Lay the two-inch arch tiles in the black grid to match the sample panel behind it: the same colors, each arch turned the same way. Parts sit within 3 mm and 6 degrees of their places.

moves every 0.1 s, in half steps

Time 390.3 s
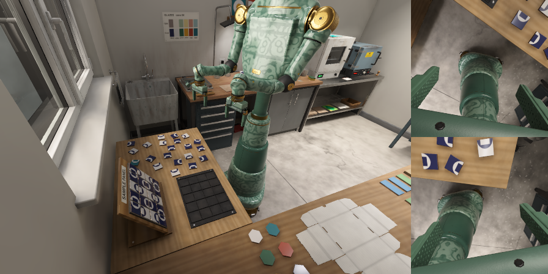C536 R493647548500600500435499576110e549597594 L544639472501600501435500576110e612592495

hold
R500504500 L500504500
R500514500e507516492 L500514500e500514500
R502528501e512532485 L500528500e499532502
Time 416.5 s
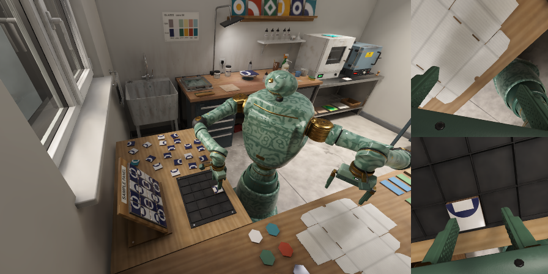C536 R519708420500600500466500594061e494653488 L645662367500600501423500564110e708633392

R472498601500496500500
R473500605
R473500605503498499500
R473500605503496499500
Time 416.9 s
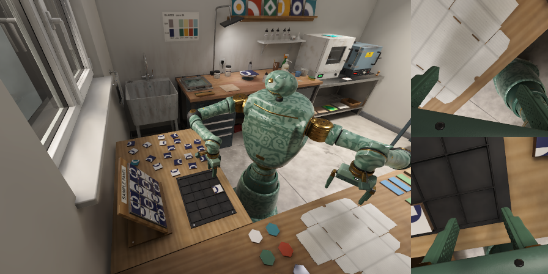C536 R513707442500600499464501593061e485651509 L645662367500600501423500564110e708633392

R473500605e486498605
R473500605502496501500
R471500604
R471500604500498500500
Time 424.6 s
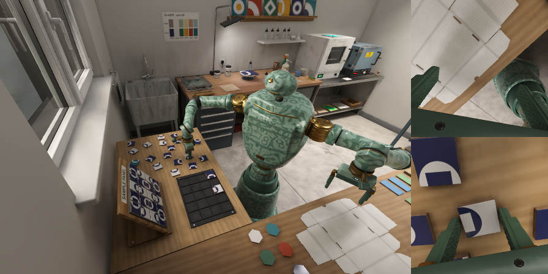C536 R475714482500600500464500593049e487647552 L645662367501600501423500564110e708633392

R499500502500500500460
R500500500500500500490
R501494498499498502490
R506474489500488500490
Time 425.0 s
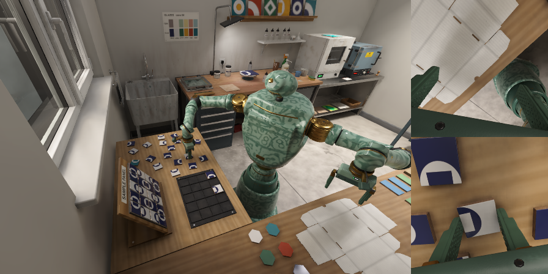C536 R475713481499600500462500593049e487647552 L645662367501600501423500564110e708633392

R511452481500478500500
R515460469500470500500
R518478462500464500500
R519492458500462500500
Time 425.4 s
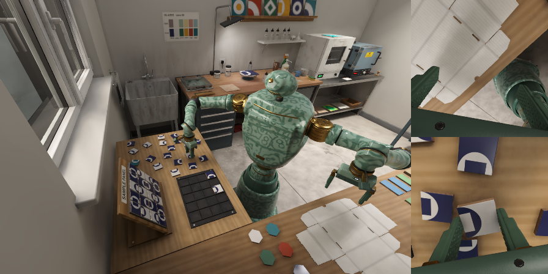C536 R479706474500600500441500581049e486647547 L645662367501600501423500564110e708633392

R521498459500462500500
R521500459500462500500
R521498459500462500500
R521498459500464500500
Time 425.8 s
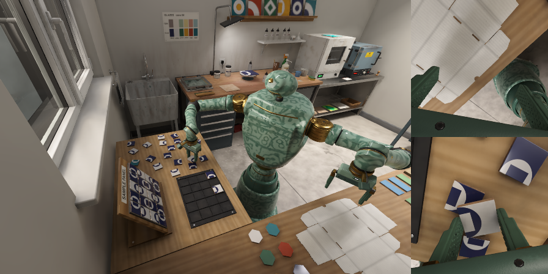C536 R484706465500600500420500561049e484650538 L645662367501600501423500564110e708633392

R521498459500464500500
R521500459498462499500
R521500459498462499500
R521498459499464502500
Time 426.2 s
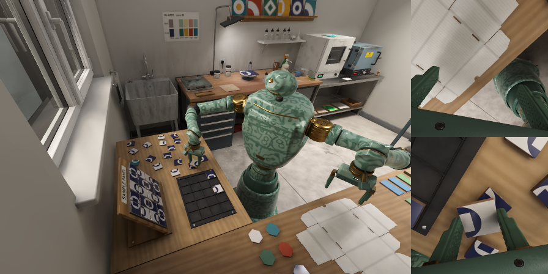C536 R488706456500600500407500536049e484652529 L645662367501600501423500564110e708633392

R519498458499464502500
R521498459500462500500
R521498459500462500500
R521500459500462500500
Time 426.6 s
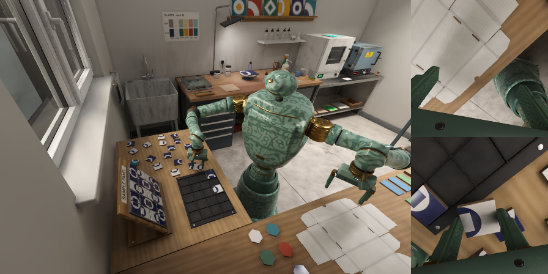C536 R493706446500600500400500508049e484654519 L645662367501600501423500564110e708633392

R519500458500464500500
R521498459498464499500e511516457
R521500459497462501500
R519508464499462502500
